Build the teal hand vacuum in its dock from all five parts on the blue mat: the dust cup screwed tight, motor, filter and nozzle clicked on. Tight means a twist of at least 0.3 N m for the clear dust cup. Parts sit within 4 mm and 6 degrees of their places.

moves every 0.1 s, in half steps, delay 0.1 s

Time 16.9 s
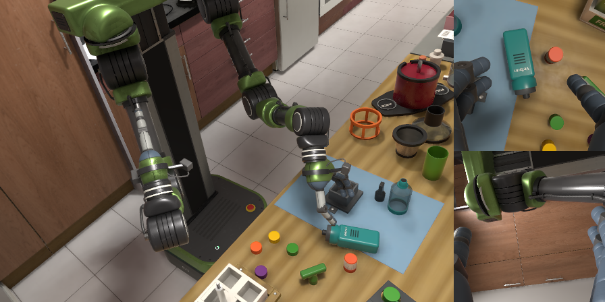C542 R431643421471502596493600496126t500425646i512574647m488574647e423704438 L541711411540589479453500412084t500551646i512450647m488450647e498691515

L477588516510462521500
L487568509505474516500
L496538504
L498518504
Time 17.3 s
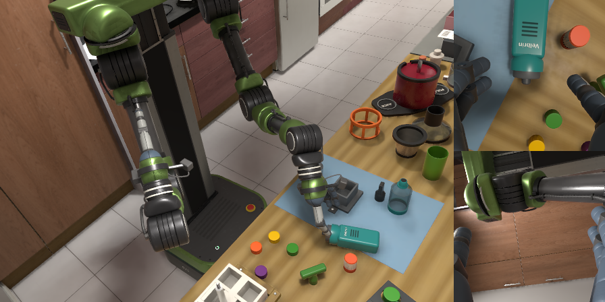C542 R431643421471502596493600496126t500425646i512574647m488574647e423704438 L538724413533594490470500405084t500551646i512450647m488450647e496693515

hold
hold
hold
L502510502t500496500i500503500m500503500
L504524502i500504500m500504500
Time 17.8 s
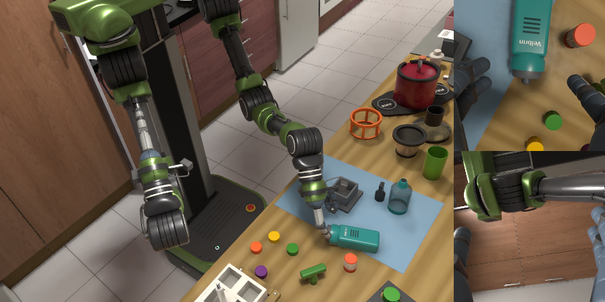C542 R431643421471502596493600496126t500425646i512574647m488574647e423704438 L538724413533594490470500405084t500551646i512450647m488450647e496693515

L506542501t500496500
L508554501t500496500i500504500m500504500
L508558501500502500500t500496500i500504500m500504500
L508556501t500492500i500506500m500506500
